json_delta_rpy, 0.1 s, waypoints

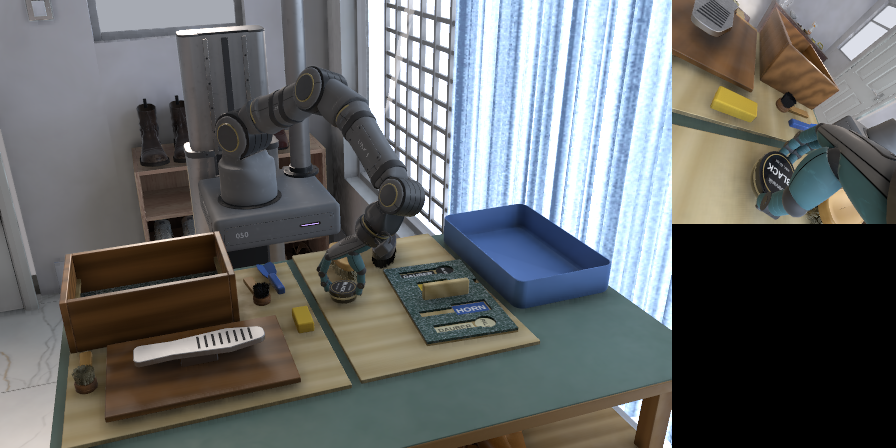R 483 90 37, 0 0 -100, -61 -79 0, 47, tips 13 10 104, 18 69 105, 3 70 105. Base. Camera 1516 -239 659, -87 27 -41, 31 95 -3

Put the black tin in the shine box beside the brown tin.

{"arm": {"position": {"x": -5.8, "y": -49.6, "z": 44.6}, "rotation": {"roll": 0.3, "pitch": -0.1, "yaw": 0.2}, "grip": 0.40, "thumb": {"thumb_x": 0.8, "thumb_y": 13.8, "thumb_z": -1.8}, "index": {"index_x": -0.6, "index_y": -10.1, "index_z": -0.9}, "middle": {"middle_x": 0.3, "middle_y": -4.9, "middle_z": -0.7}}, "base": {"forward": 0.5, "left": 0.7, "turn_left": 0.0}}
